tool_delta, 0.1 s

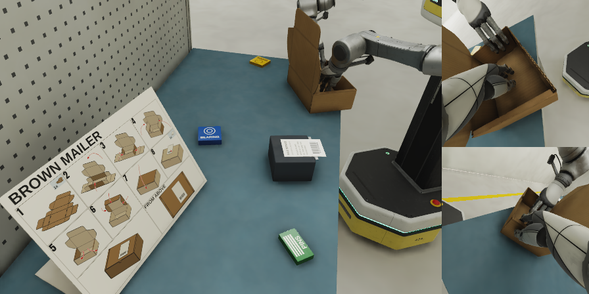R 380 642 1324, 0 100 2, 18 2 -98, 12, tips 25 83 120, 30 109 131, 6 113 141, -20 110 133. L 390 662 1079, 3 98 -19, 23 -20 -95, 34, tips 26 -88 116, 33 -133 123, 6 -144 129, -22 -135 124. Base. Camera 1540, 0 63 77, 100 0 0

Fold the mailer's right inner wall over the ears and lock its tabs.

R499498498501500501488t503510491i497485502m500500501r504484502 L502502509493501500485i500501500m500517508r500500500 B500500500
